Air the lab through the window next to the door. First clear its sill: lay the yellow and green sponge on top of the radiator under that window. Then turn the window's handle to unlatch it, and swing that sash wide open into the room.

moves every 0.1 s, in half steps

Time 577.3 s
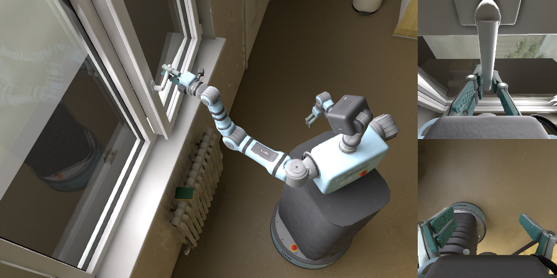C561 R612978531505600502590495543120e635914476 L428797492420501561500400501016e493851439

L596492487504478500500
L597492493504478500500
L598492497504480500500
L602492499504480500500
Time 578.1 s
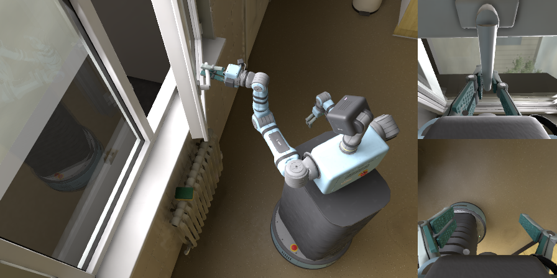C561 R612978531505600502590495544120e635914476 L468797491406500534500400501016e526856463

L523494502
L502494499504500500500
hold
hold
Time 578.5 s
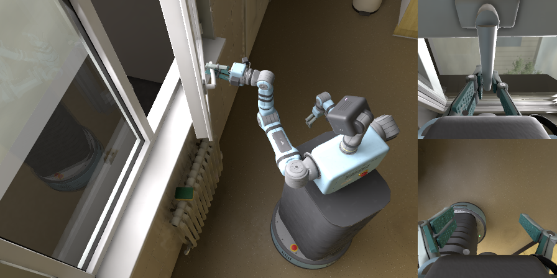C561 R611978531505600502590495544120e634914476 L470797492406501533500400501016e529856464

L502494499
L506502499504498503534
hold
hold
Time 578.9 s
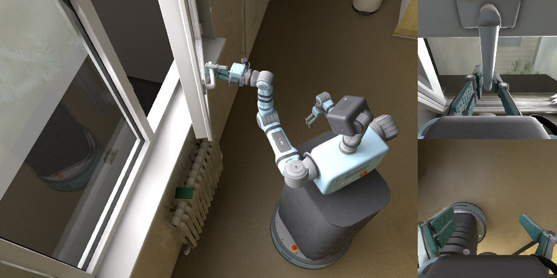C561 R611978531505600502590495544120e634914476 L470797492406500533500400500019e530857464

L500500500502500499500
L497502499
R500500500
hold
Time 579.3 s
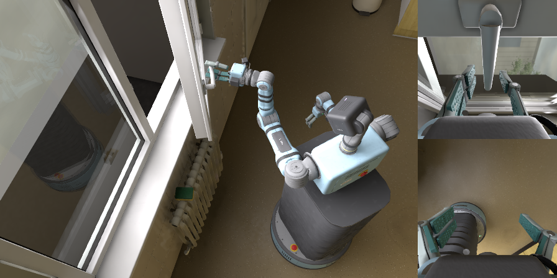C561 R611978531505600502590495544120e635914476 L470798492406500533500400500050e530857464

hold
hold
L508500503505506497500
L513500505509514496500
